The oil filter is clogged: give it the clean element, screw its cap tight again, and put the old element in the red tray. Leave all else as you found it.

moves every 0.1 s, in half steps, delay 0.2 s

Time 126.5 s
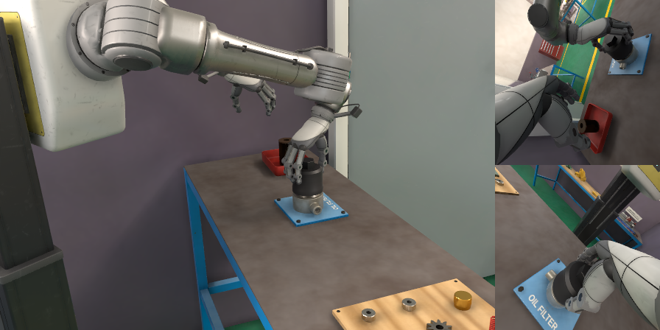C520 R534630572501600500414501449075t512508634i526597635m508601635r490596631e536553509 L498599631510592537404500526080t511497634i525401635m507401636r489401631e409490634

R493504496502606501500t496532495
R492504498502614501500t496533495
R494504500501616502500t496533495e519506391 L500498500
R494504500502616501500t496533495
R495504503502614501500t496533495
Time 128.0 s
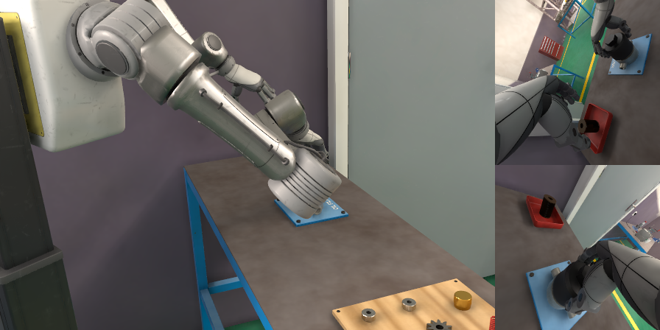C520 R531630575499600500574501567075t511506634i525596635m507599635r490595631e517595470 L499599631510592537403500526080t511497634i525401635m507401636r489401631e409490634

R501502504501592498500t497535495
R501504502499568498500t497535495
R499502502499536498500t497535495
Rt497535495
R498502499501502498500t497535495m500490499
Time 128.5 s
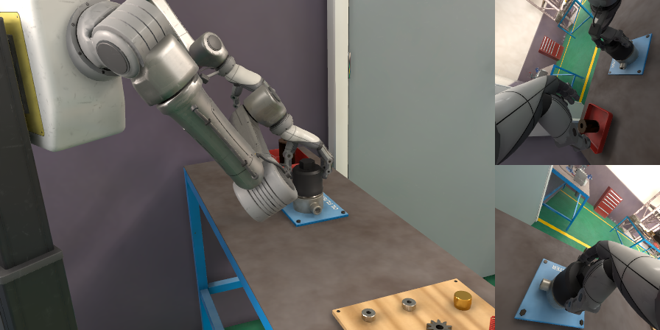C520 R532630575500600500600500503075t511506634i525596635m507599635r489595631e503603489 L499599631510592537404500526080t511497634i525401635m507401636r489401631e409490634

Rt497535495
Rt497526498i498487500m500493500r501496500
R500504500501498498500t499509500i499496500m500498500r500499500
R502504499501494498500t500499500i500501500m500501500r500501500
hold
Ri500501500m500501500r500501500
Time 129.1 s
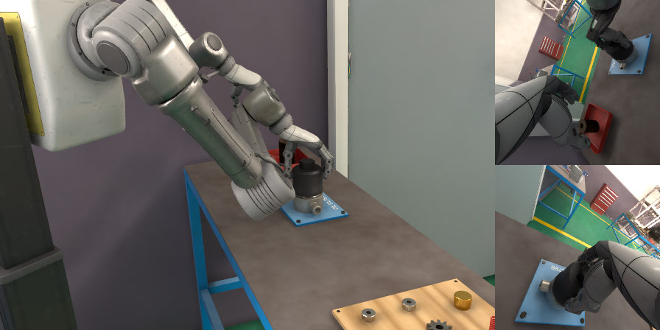C520 R532630576500600500600500503076t511505633i524596635m507599635r489595631e503603489 L498599631510592537403500526080t511497634i525401635m507401636r489401631e409490634

R501498498502498499500t500501500i500501500m500502500r500502500
R499498498502490501500t500499500i500503500m500504500r500504500
R499498498500472500500t499494500i500506500m500507500r500507500
R499498498500450500500t499492500i500506500r500506500e539482453
R495498496500422500500t499496500m500503500
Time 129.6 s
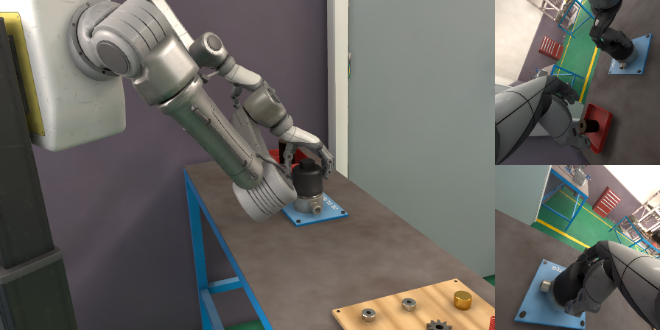C520 R532631576500600500599500511082t511502633i525599635m507603635r489599631e504602486 L498599631510592537403500526080t511497634i525401635m507401636r489401631e409490634

R495498494500400500500m499500500
R493496494502388501500t500502500m500498500r499501500e580436411
R494496492501384502500m500497500e587416421
R494496492501384502500m500497500e587400444
R496494493501386502500
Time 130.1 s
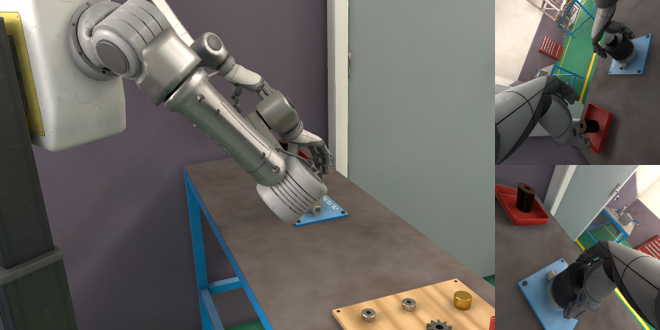C520 R531631575501600499551501586091t510498633i524604635m507606635r489604631e523589465 L499599631510592537404500526080t511497634i525401635m507401636r489401631e409490634

R500494494501392502500
R502494494501396504500
R504494493501398504500e549404552
R504494495501398502500e527442570
R501492496499394502500
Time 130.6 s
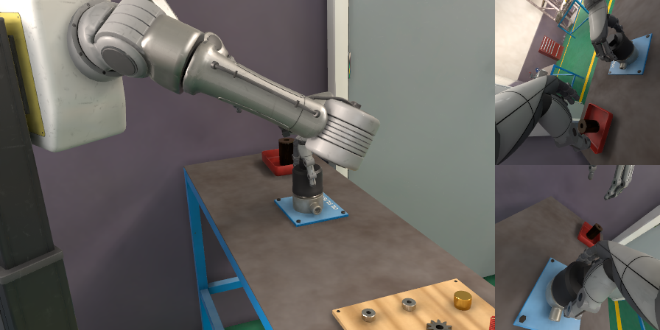C520 R532631573502600499465502594089t510498633i524604635m507604635r488604631e541560466 L499599631510592537403500526080t511497634i525401635m507401636r489401631e409490634

R501492498499390502500
R500492500499386504500
R500494500498386501500
R499494502498384501500
R501494502496384499500e466484625 L496498499
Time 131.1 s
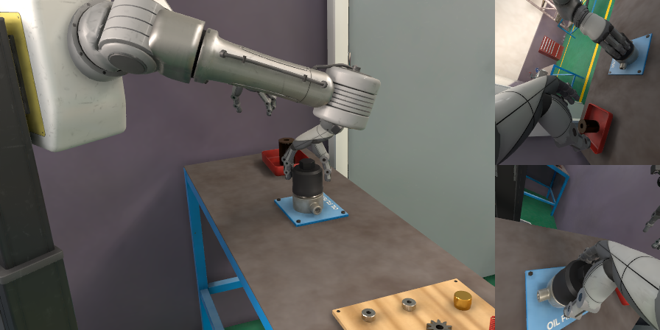C520 R533631572501600501402500522089t510498633i524604635m507604635r488604631e541556490 L499599631510592537403500526080t511497634i525401635m507401636r489401631e409490634

R501494502496400499500
R501494502496422499500
R498496499498452499500
R498496499499480498500
hold
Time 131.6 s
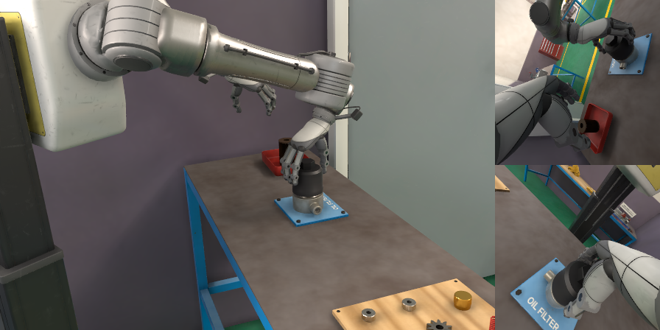C520 R534630573500600501420500440089t510498633i524604635m507604635r488604631e535554511 L498599631510592537403500526080t511497634i525401635m507401636r489401631e409490634

hold
Rt500502500i500498500
Rt501506500i500495500m500496500r500496500
Rt501508500i500492500m500493500r500493500
R497498497t502510500i500490500m500490500r500490500
Rt502510501i500499501m500501500r500489500
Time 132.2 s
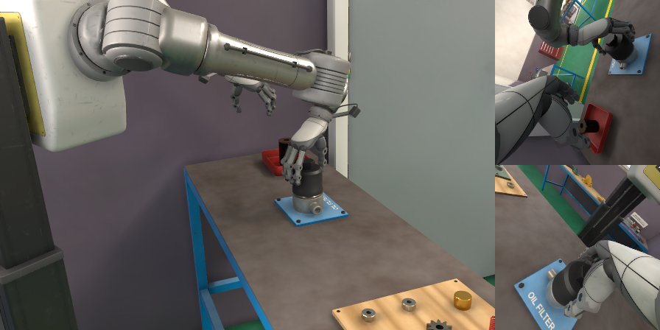C520 R534630573501600500423501436083t511502633i524600635m507602635r488602631e534554511 L499599631510592537403500526080t511497634i525401635m507401636r489401631e409490634

Rt500509501i500496501m500499500r500496500
Rt501522499i500488500m500495499r500498500
Rt502534496i499480499m500489499r500496500
Rt502536495i499480499
R497498497500514500500t502536495i499479499m500489499r501495500
R495498496500536500500t502536495
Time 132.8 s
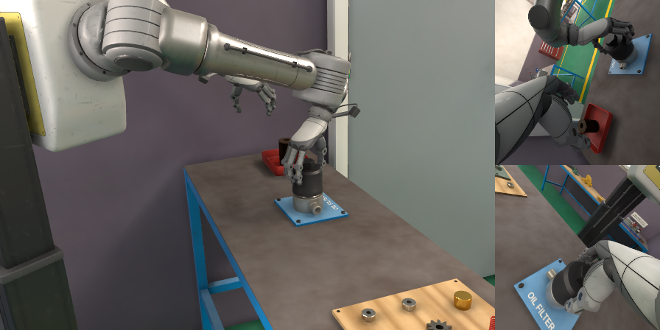C520 R534630573501600500423501436075t511506634i525597635m506599635r488594631e534554511 L499599631510592537403500526080t511497634i525401635m507401636r489401631e409490634

R495500496502566501500t502536495e516506461
R493500496502596501500t502536495r500495500
R491500495501612502500t502536495i497480499
R490500497501616502500t502536495e522514394
R492500500502616501500t503536495e519508391
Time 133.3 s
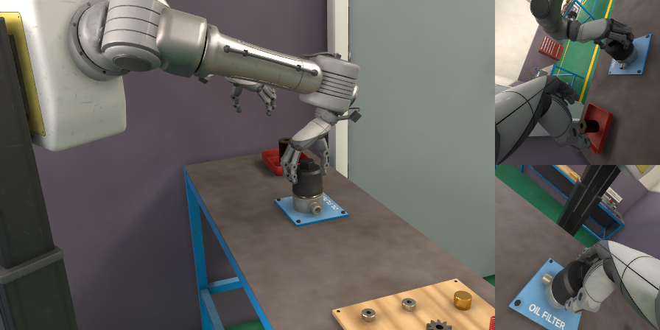C520 R533630572502600500401502487075t511506634i526596635m507599635r489594631e540556495 L499599631510592537404500526080t511497634i525401635m507401636r489401631e409490634

R491500502502616501500t503536495e512506395
R493500504502614501500t503536495
R492502506504610501500t503536495e489534416
R491500508504606499500t503536495e457592425
R493500508504608499500t503537495e435624444
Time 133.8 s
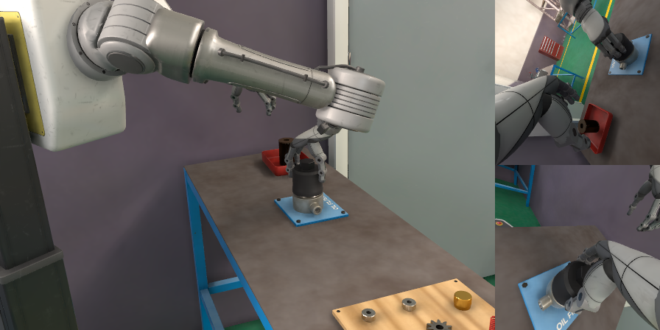C520 R532630573501600498447502585075t511506634i525596635m507599635r488593631e542558469 L499599630510592537404500526080t511497634i525401635m507401636r489401631e409490634

R495500509502610499500t503537495m500491500e422624473
R497500510502614499500t503537495e415620505
R499500510503616497500t503537495
R501500511501616496500t503537495
R504500509501618498500t503537495
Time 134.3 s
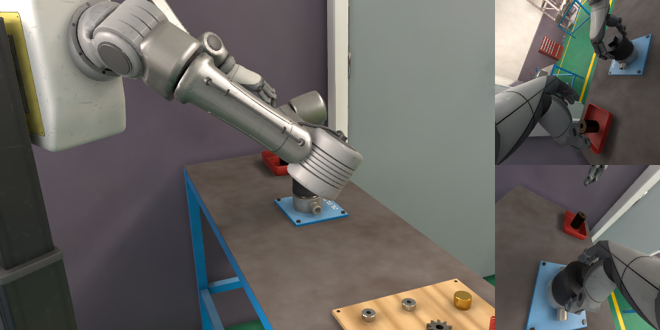C520 R531630574499600499535501594075t511505634i525595635m507598635r488593631e522589463 L499599630510592537403500526080t511497634i525401635m507401636r489401631e409490634

R504500507501618498500t503537495i498482499
R504500507499608496500t503538495e428542606
R503498505499586496500t503538495r501497500
R501498502499558498500t503538495
R501498502499528498500t503538495
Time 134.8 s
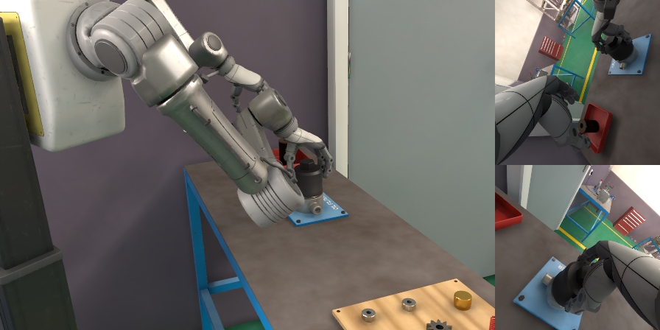C520 R532631575500600501599500514075t511505634i525595636m506598635r488592632e502604486 L498599631510592537404500526080t511497634i525401635m507401636r489401631e409490634

Rt503538495
Rt503538495
Rt503538495r501496500
R498498499500500500500t503538495
Rt503538495
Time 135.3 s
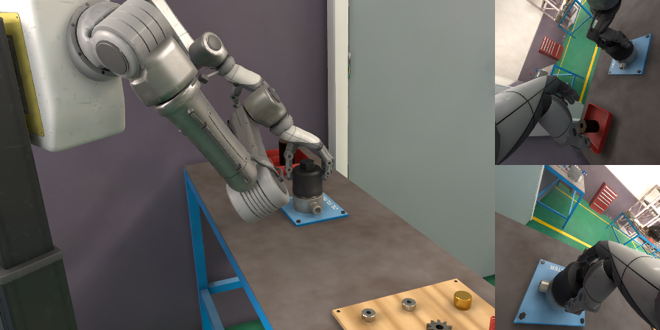C520 R533631575500600500600500501075t511505634i525595636m507598635r488592632e500605490 L498599631510592537403500526080t511497634i525401635m507401636r489401631e409490634

Rt503538495
Rt503538495
R499498498500500500500t503538495
Rt503538495
Rt503538495
R498498499t503538495
Rt502531497i498485500m500493500r500497500
R499498502501496498500t501512500i499494500m500497500r500499500
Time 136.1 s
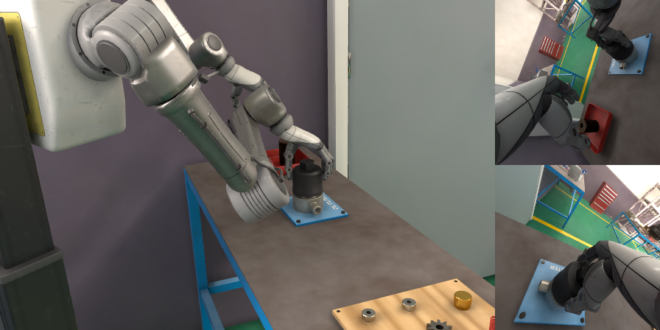C520 R533630575499600500600501501075t511505634i525595636m507598635r489593632e499605490 L498599631510592537403500526080t511497634i525401635m507401636r489401631e409490634

R501498502501494498500t500499500i500500499m500500499r500501500
R501498502501494498500i500501500m500501500
hold
R498498499500496500500t500501500i500501500m500501500r500501500
R498498499500492500500t500499500i500503500m500503500r500503500
R498498499500474500500t499495500i500506500m500506500r500509500
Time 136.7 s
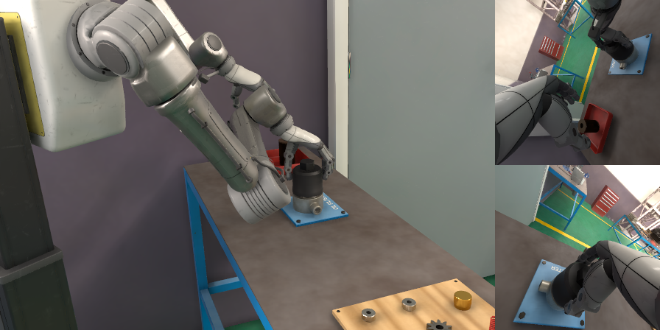C520 R533630575500600500600500505080t511502634i525597636m507599636r488594632e500604489 L499599631510592537404500526080t511497634i525401635m507401636r489401631e409490634

R497498497501454498500t499493500i500507500m500506500r501512499
R495500494500424500500t499496500m500503500r500508499e552476428
R495500494500400500500t500500501r500502500
R496498493502388501500t500502500m500499500e584440406
R494498492501386502500
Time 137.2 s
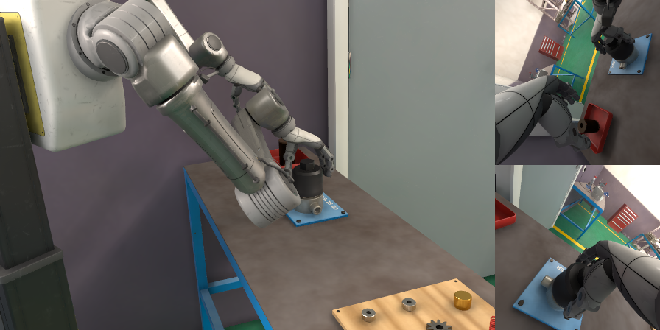C520 R532631575501600499583500555093t510496634i525604635m507606635r489606631e510600475 L498599631510592537404500526080t511497634i525401635m507401636r489401631e409490634

R494496492501386502500
R495496494501386502500
R498496493501388502500
R502494492501390502500
R504494493499392502500e558400552
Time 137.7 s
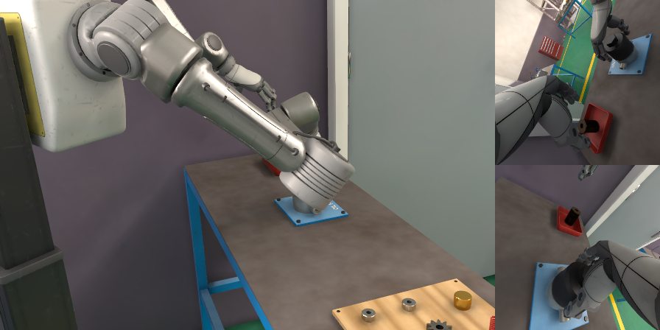C520 R531631574502600499504501600091t510498634i525604635m507605635r488605632e533575461 L499599631510592537403500526080t511497634i525401635m507401636r489401631e409490634

R504494493499392502500e533436572
R501494496499390504500
R501492498499386504500
R500492500499386504500
R502494501499386502500
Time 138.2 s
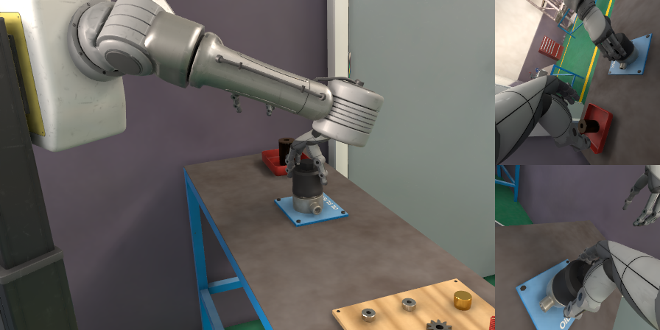C520 R533631572502600500418502557091t510498634i525604635m507605635r488605632e541560479 L499599630510592537403500526080t511497634i525401635m507401636r489401631e409490634

R502496501498386501500
R501496502496386499500
R501494502496402499500e468482601
R499494502496424499500
R500496500498454499500
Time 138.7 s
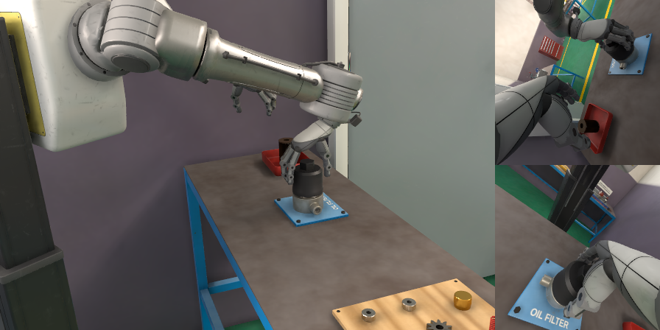C520 R534631572500600501409500460091t510498634i525604635m507605635r488605632e535556507 L499599631510592537403500526080t511497634i525401635m507401636r489401631e409490634

hold
R499498498499496498500
hold
Rt500501500i500499500
Rt501505500i500495500m500496500r500497500
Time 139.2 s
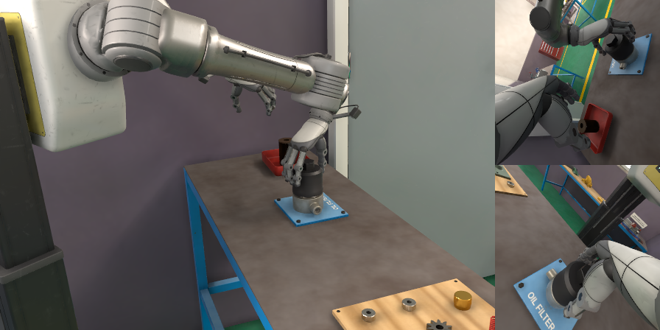C520 R534631573500600500423500436091t510498634i525604635m507605635r488605632e534555511 L499599631510592537404500526080t511497634i525401635m507401636r489401631e409490634

Rt501508500i500492500m500493500r500493500
Rt502510500i500490500m500490500r500490500
Rt502510500i500490500m500489500r500490500
Rt500502500i500498500m500499500r500495500
Rt501516500i499492500m500497499r500499500
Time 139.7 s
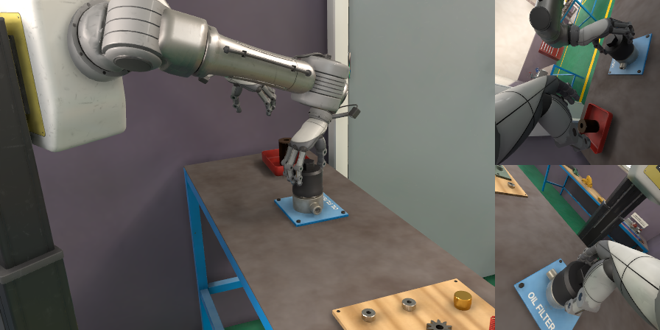C520 R534631573500600500423500436076t511505634i525597635m507599636r489595632e534555511 L498599631510592537403500526080t511497634i525401635m507401636r489401631e409490634

Rt502529498i499486500m500493499r500497500
Rt502536495i499481499m500490499r500496500
R497498497500516500500t502534495m500489499
R495498496500540500500t502535495i498479499m500487499
R493498496502572501500t502535495
R493498496502598501500t502535495r500495500e524512424
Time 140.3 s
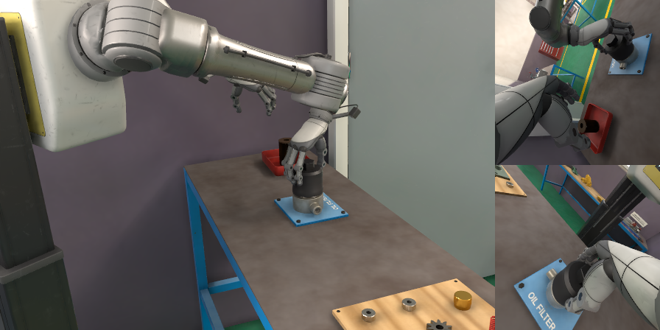C520 R534631573501600500415500447074t511507634i526596635m507599635r488594632e535556509 L499599631510593537404500526080t511497634i525401635m507401636r489401631e409490634

R490498497502612501500t502535495e527510406
R492498500502616501500t502536495
R491500502502614501500t502536495m499488499
R493500502502616501500t502536495
R493500504502614501500t502536495
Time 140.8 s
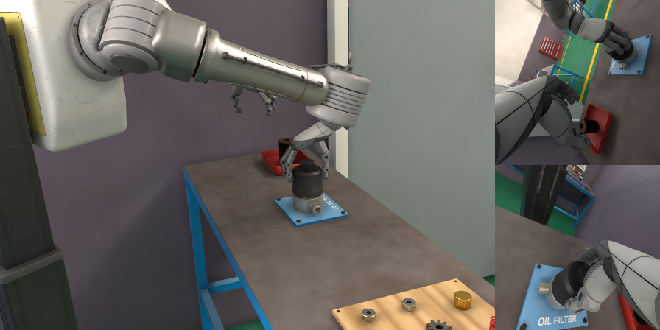C520 R533631572501600499405501531074t511507634i526596635m507598635r488593632e541559482 L499599630510592537404500526080t511497634i525401635m507401636r489401631e409490634

R492500506502608499500t502536495r501496499e482540418
R494500507502606499500t502536495e461574433
R496500507502606499500t502536495m500489499r501496500e445598453
R495500509502610499500t502537494e429612479
R497500510503614497500t502537495e414616508
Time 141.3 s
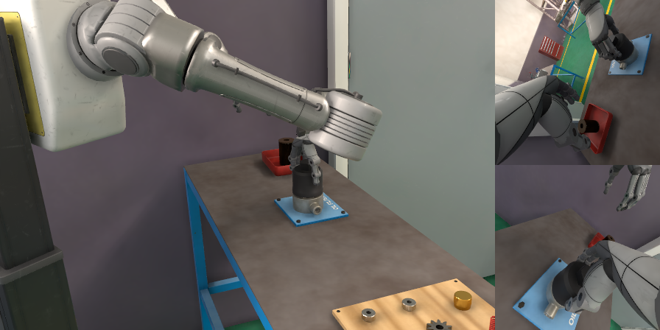C520 R531631573500600499476501597074t511506634i526595635m507598635r489593631e534573462 L499599630510592537404500526080t511497634i525401635m507401636r489401631e409490634

R499500510501616496500t502537495
R502500509501618498500t502537495
R504500507501618498500t502537495i498482499
R504498507499616498500t502537495e417560607
R505498506497606497500t502538495
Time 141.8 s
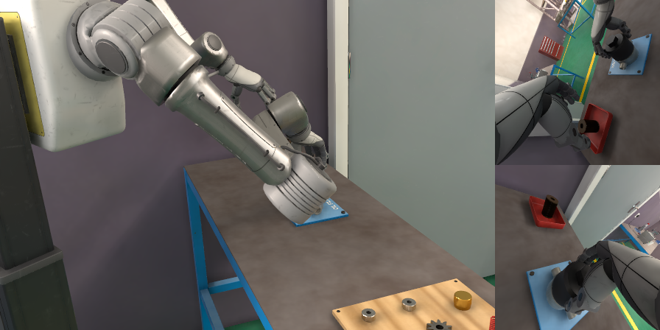C520 R532631575498600501572500569074t511505634i526594635m507597635r489592632e511599471 L499599630510592537403500526080t511497634i525401635m507401636r489401631e409490634

R503498503497584497500t502538495m500491500
R501498502497554497500t503538495
R499498502497526497500t503538495
Rt502538495m500491499
Rt503538495
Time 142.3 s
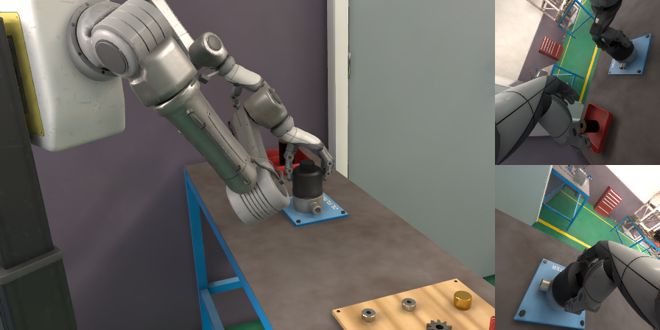C520 R533631575500600501600500501074t511505634i525594636m507597636r489592632e498605490 L498599631510592537404500526080t511497634i525401635m507401636r489401631e409490634

Rt502538495
R498498499500500500500t502538495
Rt502538494
Rt502538494
Rt502538494
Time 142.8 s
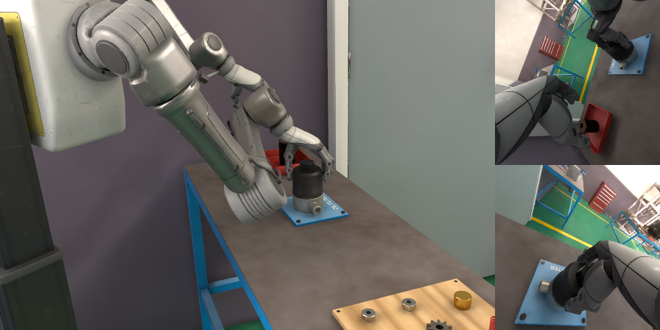C520 R533631575500600501600500500074t511506634i525594636m506597636r489593632e498605490 L498599631510592537403500526080t511497634i525401635m507401636r489401631e409490634

R500498500498498499500t501525498i499488499m500494499r500497500
R499498502498494499500t500506500i500497500m500498500r500499500
R499498504498492499500t500499500i500501500m500501500r500501500
hold
Rt500501500i500501500m500501500r500501500
R498498499498496499500t500501500i500501500m500501500r500501500
R497498497498486499500t500498500i500504500m500504500r500504500
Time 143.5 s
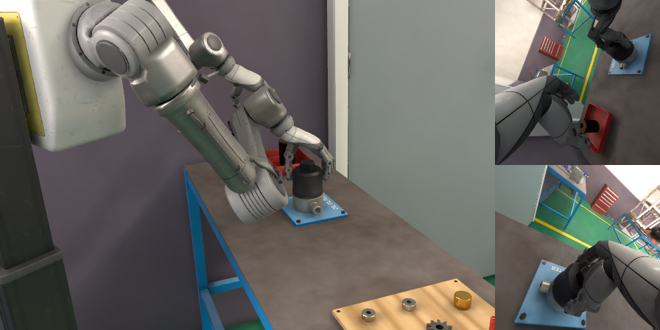C520 R533631576500600501600500504078t511502634i525595635m506598635r488594632e499605489 L499599631510592537403500526080t511497634i525401635m507401636r489401631e409490634

R497498497498468499500t499494500i500508500m500507500r501511500
R497500497500444500500t499494500
R497500497500416500500t500498500m500502500r500506499e561472420
R495498494500396500500m500499500
R494498492502386501500
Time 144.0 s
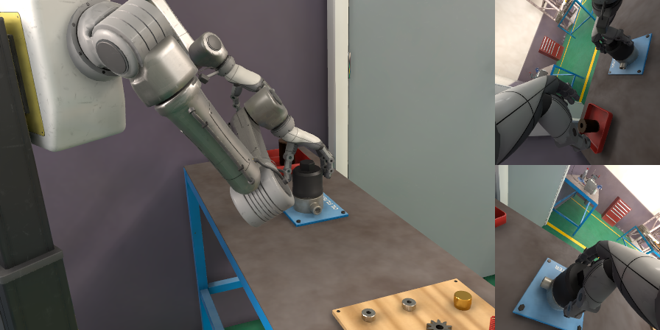C520 R532631576500600500594500534091t510497633i525603635m506605636r489604632e506602479 L498599631510592537404500526080t511497634i525401635m507401636r489401631e409490634

R494498492501384502500
R496496493501386502500e595400444
R498494493501388502500
R500496492501388502500
R502496492501390502500e570388531
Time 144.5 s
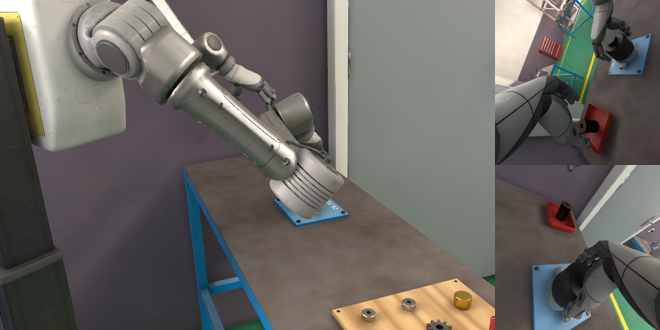C520 R531632574501600499519501598090t510498633i525603635m506604636r488605631e529580461 L499599631510592537403500526080t511497634i525401635m507401636r489401631e409490634

R504494493499392502500e550412558
R504494495499392502500e529444579
R501492496499390504500
R501492498499386504500
R502494501499384502500
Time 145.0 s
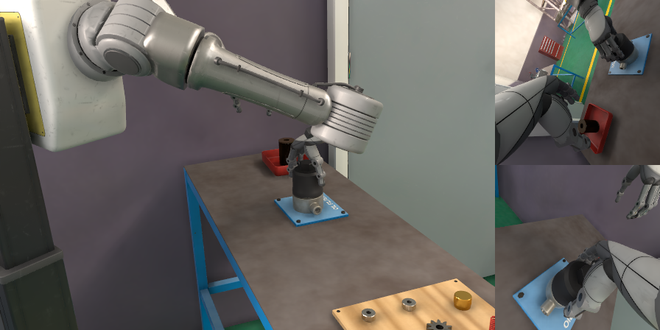C520 R532632572502600500428502569090t510498633i525603635m506604636r488605631e541561475 L499599631510592537403500526080t511497634i525401635m507401636r489401631e409490634

R502494501498384501500
R502494501498386499500
R502494501498388499500
R501496502496408499500e468482595
R499496502496432499500
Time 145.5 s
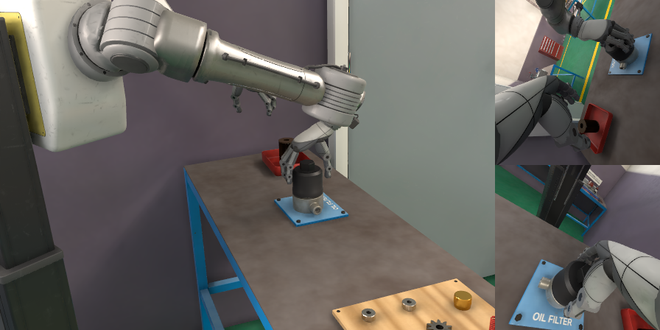C520 R534631572500600502404501472090t510498633i525603635m506604636r488605631e536558503 L499599631510592537403500526080t511497634i525401635m507401636r489401631e409490634

R500496500496464499500
R499496498499486498500
hold
hold
R498498499
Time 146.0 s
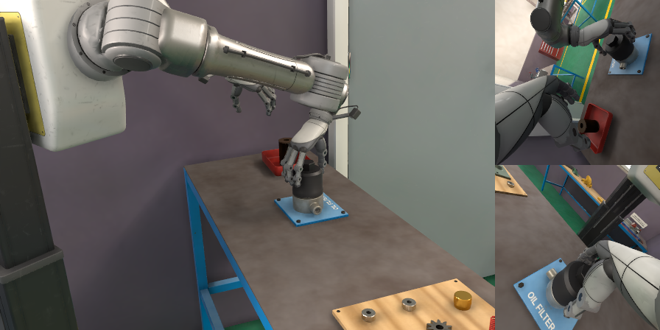C520 R534631573500600500424501435090t510498633i525603635m506604636r488605631e534556511 L499599631510592537404500526080t511497634i525401635m507401636r489401631e409490634

hold
Rt501505500i499497500m500497500r500495500
Rt501508500i499493500m500493500r500492500
Rt502510500i500490500m500491500r500490500
Rt502510500i500490500m500499500r500490500
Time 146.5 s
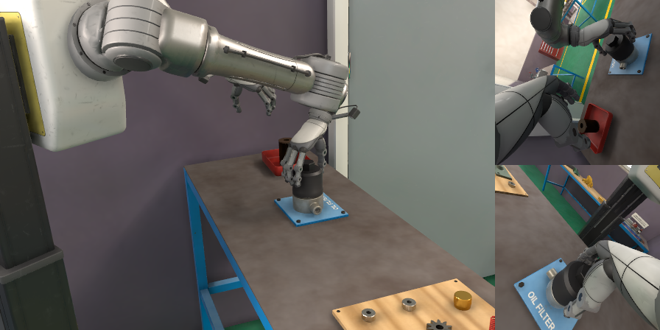C520 R534631573501600500424501436085t510501634i525602635m506602636r488602631e534556511 L499599631510592537403500526080t511497634i525401635m507401636r489401631e409490634

Rt500506501i500498501m500499500r500497500
Rt501519500i499492501m500495500r500498500
Rt502532497i499484500m500490499r500498500
Rt502535495i499480499m500489499r500495500
R497498497500514500500t502534495m500488499
R497498497500536500500t502534495r501494500
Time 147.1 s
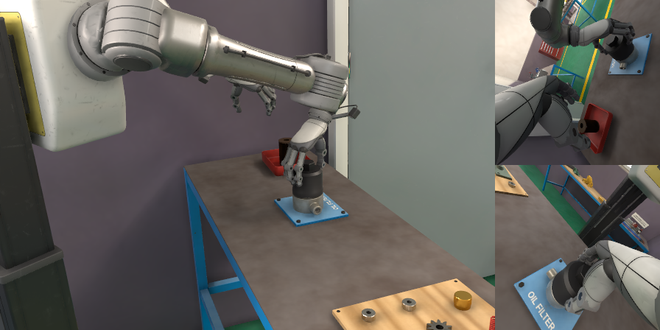C520 R534631573501600500424501435075t511507634i525597636m506600635r488595631e534556511 L499599631510592537403500526080t511497634i525401635m507401636r489401631e409490634

R495498496500564500500t502534495
R493498496502592501500t502534495i498481499e523514429
R491500495502610501500t502534495e527514406
R490500497502616501500t502535495e523516392
R492500500502618501500t502535495r500495500e516516388
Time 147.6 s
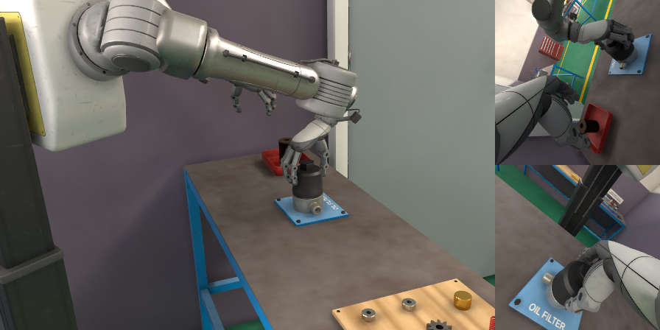C520 R533631572501600500400501495075t511507634i526596636m507599635r489594631e538558496 L499599631510592537404500526080t511497634i525401635m507401636r489401631e409490634

R491500502502616501500t502535495
R493500502502614501500t502535495
R492500506502612499500t502536495e484540412
R492500506504610499500t502536495r500496500e461576426
R493500508504610499500t502536495m500490499e442600448
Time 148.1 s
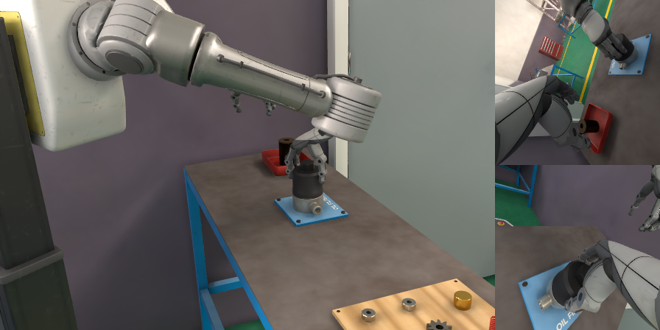C520 R532631572500600498438502579075t511507634i526596636m507599635r489594631e540563468 L499599630510592537404500526080t511497634i525401635m507401636r489401631e409490634

R495500509502610499500t502536495r500497500e427612479
R495500509502614499500t502536495
R497500510501616496500t503536495
R499498510501618496500t503536495
R501498511501618496500t503536495
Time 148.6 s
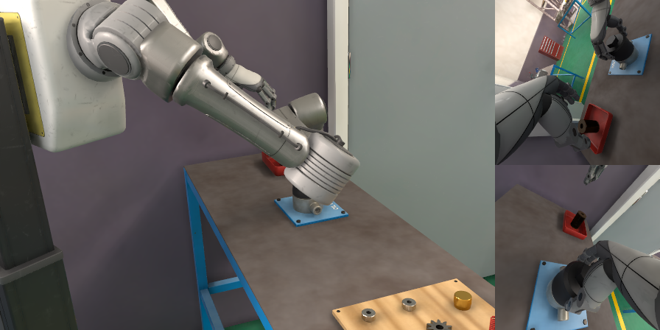C520 R532631574499600500535501594075t511506634i526596636m507598635r488593631e521591463 L499599630510592537404500526080t511497634i525401635m507401636r489401631e409490634

R504498509501616498500t503536495i498483499e415558605
R504498507499608498500t503537495r501498500e429536608
R503498505499586496500t503537495r501499500
R501498504499558496500t503537495
R501498504499528498500t503537495r500498500
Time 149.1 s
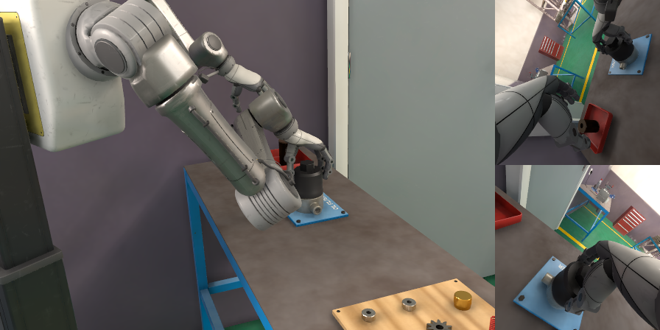C520 R533632575499600501599501513075t511505634i525595635m506598635r489593631e500605486 L498599631510592537404500526080t511497634i525401635m507401636r489401631e409490634

Rt503537495m500492500r500497500
Rt503537495
R499498502499500498500t503537495
Rt503537495m501491499
Rt503537495
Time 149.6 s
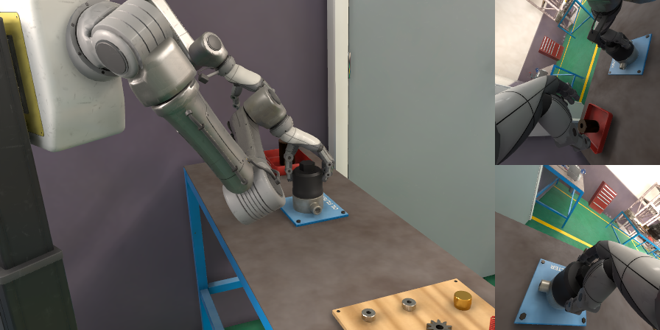C520 R533632575500600500600500500075t511505634i525595635m506598635r488593631e498606490 L498599630510592537404500526080t511497634i525401635m507401636r489401631e409490634

R498498499500500500500t503537495
Rt503537495
Rt502537495
Rt502537495
R498498499500500500500t502537495
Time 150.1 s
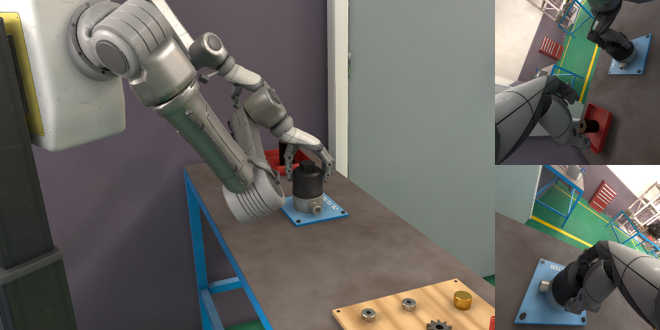C520 R533632575499600500600501500075t511506634i525595635m506598635r488593631e498606490 L498599631510592537403500526080t511497634i525401635m507401636r489401631e409490634

Rt502537495
Rt502537495
Rt502536495
Rt502536495
Rt502536495
Rt502536495
Rt502536495r501496500
Rt502533496i498484500m500491500r501497500
R500498500501498498500t501515500i499493500m500496500r500498500
R501498502501494498500t500499500i500500499m501500500r499500500
R501498502501494498500i500501500m500501500r500501500
R499498502
R498498499501496498500t500501500i500501501m500502500r500502500
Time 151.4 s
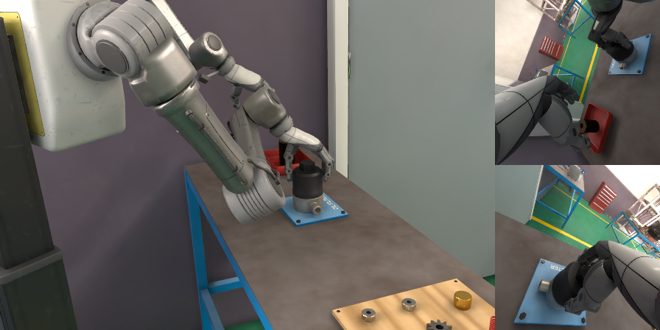C520 R533631575500600500600500502078t511503634i525596635m507599635r488594631e498605490 L498599631510592537404500526080t511497634i525401635m507401636r489401631e409490634

R498498499500492500500t500499500i500502500m500502500r500502500
R499498498500478500500t499495500i500505500m500506500r500506500
R499498498500458500500t499493500i500506500m500506500r500509500
R495498496500430500500t499496500m500504500e549480433
R495498496500404500500m500501500
